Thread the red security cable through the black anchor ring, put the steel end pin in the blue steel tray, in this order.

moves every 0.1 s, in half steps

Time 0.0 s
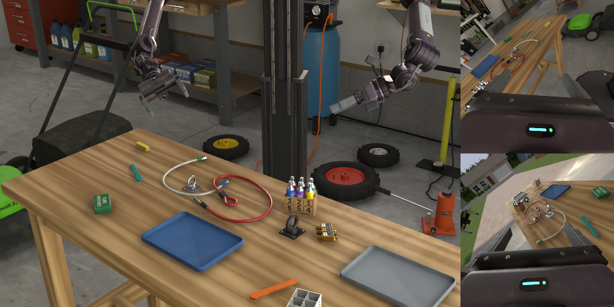C526 R444653659540528413412537471110e430588781 L564654633409542504522539589110e637586694

R499498503 L499498503
hold
hold
R501500502
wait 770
B501501499
B503505496
B508512492
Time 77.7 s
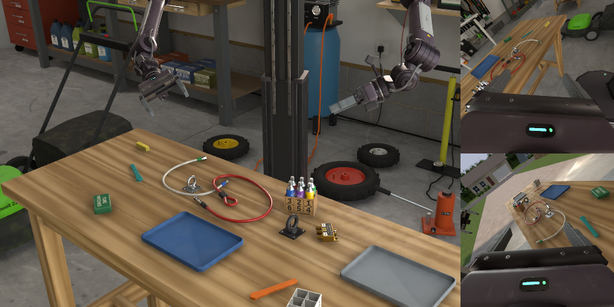C526 R444653659540528413412538472110e431588781 L564654632409542504523540589110e638586693

B514520487
B519528481
B524535476
B528540472
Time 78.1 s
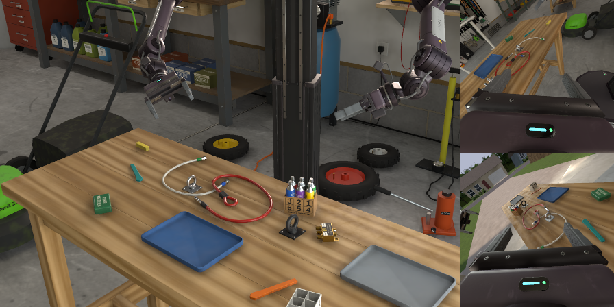C526 R449653651534528410410537478110e442588775 L566654617410542510528540587110e643586675

B531544469
B534548467
B537551465
B539553463
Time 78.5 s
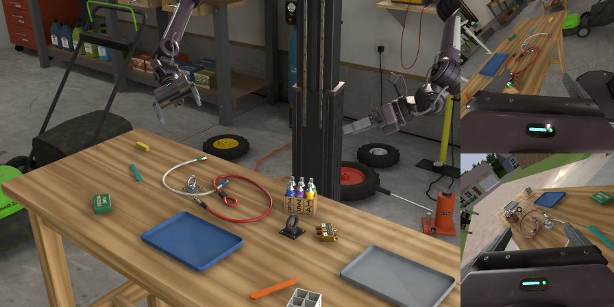C526 R455653638524528407408537487110e460588763 L568654592411542520537540584110e650586643

B539554462
B539554462
B537553463
L500498504 B536551464
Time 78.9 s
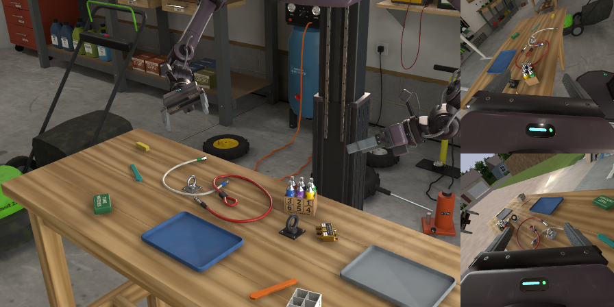C526 R460653624513528405407537498110e480588747 L567654564414542530547539579110e654586606

B534547467
B530543470
B526538474
B522532477
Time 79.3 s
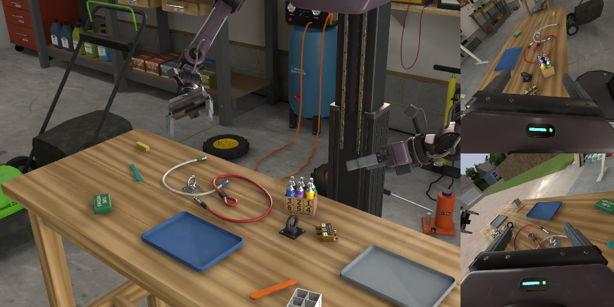C526 R463653612504529404407537507110e494588733 L564654543417542538554539574110e655586575

B518525482
B513518487
B507511493
hold
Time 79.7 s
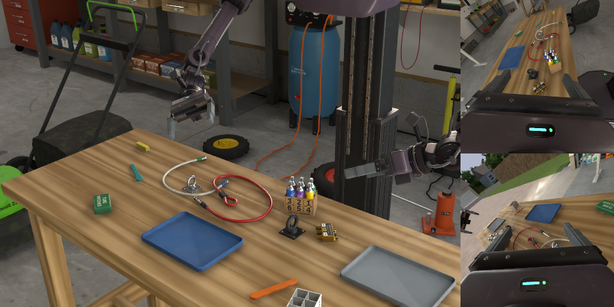C526 R463653608501529404408537510110e500588726 L562655535419542541557539573110e654586562

hold
hold
hold
hold
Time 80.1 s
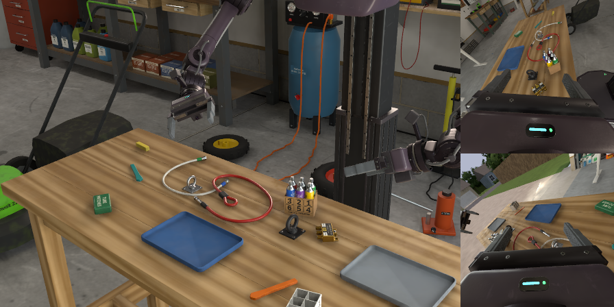C526 R463653609501528404408537510110e500588726 L562654537419542540557540572110e654586562

hold
hold
hold
hold
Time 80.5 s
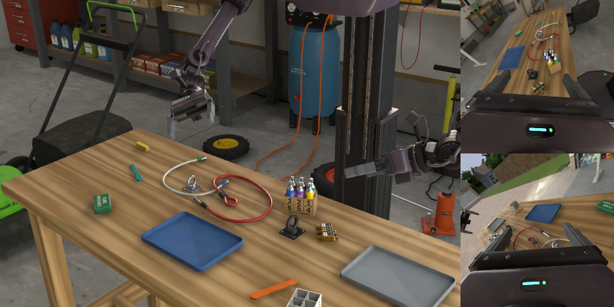C526 R463653608501528404408537510110e500588726 L562654536419542541556539573110e654586562

hold
hold
hold
hold
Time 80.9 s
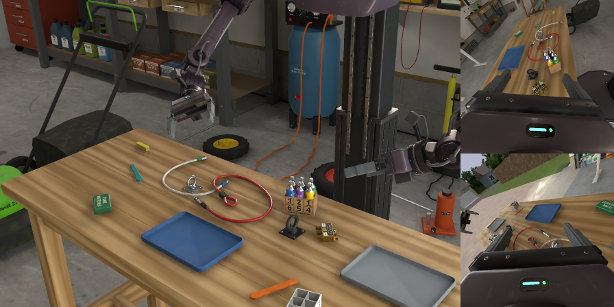C526 R463653608501528404408537510110e500588726 L562654536419542541556539572110e654586562

hold
hold
hold
hold
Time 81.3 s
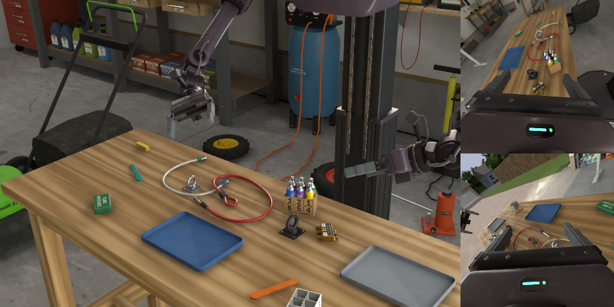C526 R463653608501528404408537510110e500588726 L562654536419542541556539572110e654586562

hold
hold
hold
hold
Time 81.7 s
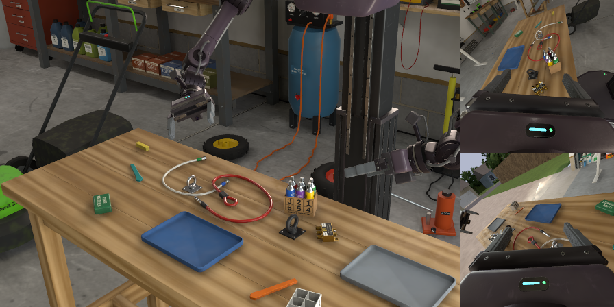C526 R463653608501528404408537510110e500588726 L562654536419542541556539573110e654586562

hold
hold
hold
hold
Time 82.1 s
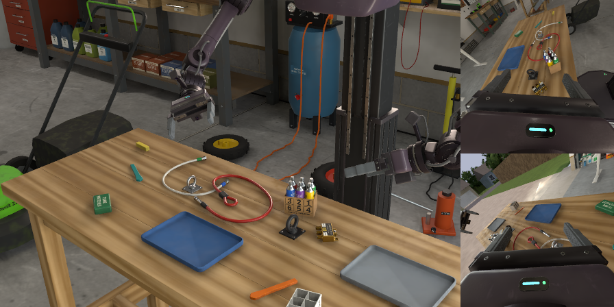C526 R463653608501528404408537510110e500588726 L562654536419542541556539573110e654586562

hold
hold
hold
hold
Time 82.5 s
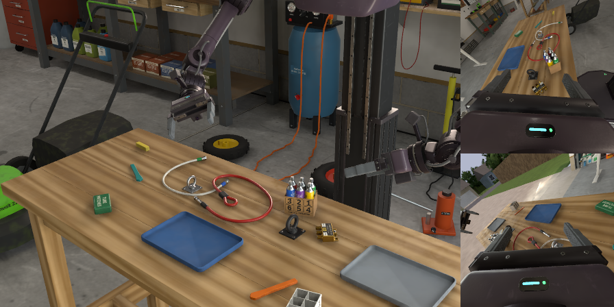C526 R463653608501528404408537510110e500588726 L562654536419542541556539572110e654586562

hold
hold
hold
hold
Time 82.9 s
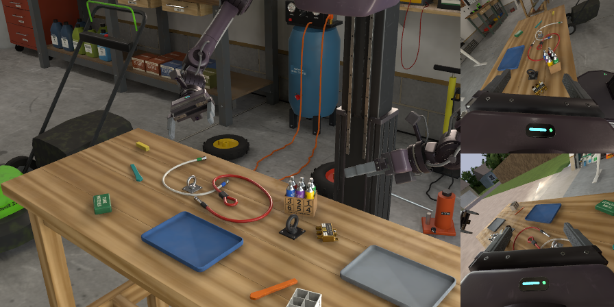C526 R463653608501528404408537510110e500588726 L562654536419542541556539572110e654586562

hold
hold
hold
hold
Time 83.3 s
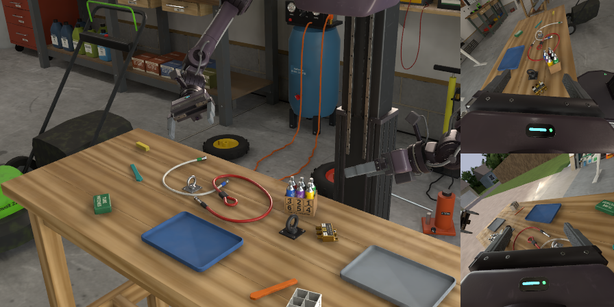C526 R463653608501528404408537510110e500588726 L562654536419542541556539572110e654586562

hold
hold
hold
hold
